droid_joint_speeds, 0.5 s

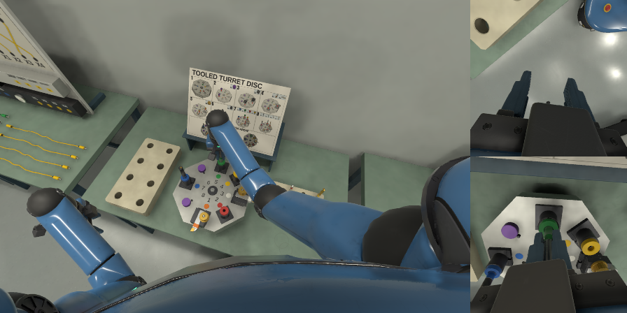R joints -19 27 73 0 -100 34, 570 -47 986, 0 1 -100, -25 -97 -1, 13. L joints 35 3 110 0 -112 -111, 375 424 996, 0 0 -100, -97 -25 0, 52. Torso joints 830. Base. Head -11 58. Camera 97 -13 1742, 52 -10 -85, -20 -98 0

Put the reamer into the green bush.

[0.00, 0.00, -0.14, 0.00, 0.14, 0.00, 0.93, 0.00, 0.00, 0.00, 0.00, 0.00, 0.00, 0.45, 0.000, 0.000, 0.000, 0.000, 0.00, 0.00]
